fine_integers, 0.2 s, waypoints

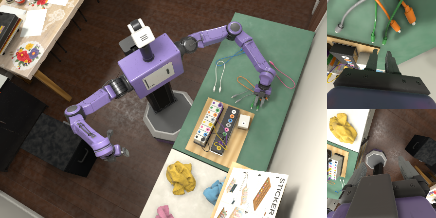R 441 -419 1209, 0 0 -100, -36 -93 0, 94. L 533 448 885, 35 -41 -84, 77 64 1, 25. Base. Camera 901 -167 2490, -39 6 -92, 51 84 -17
44133,-41861,120920,-30875,5744,5,9400,53313,44831,88473,11080,23607,-3162,2492,0,0,0

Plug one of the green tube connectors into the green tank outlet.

44129,-41933,120890,-30874,5743,7,9400,53396,45610,87239,10856,23420,-3294,2492,-1,0,-1
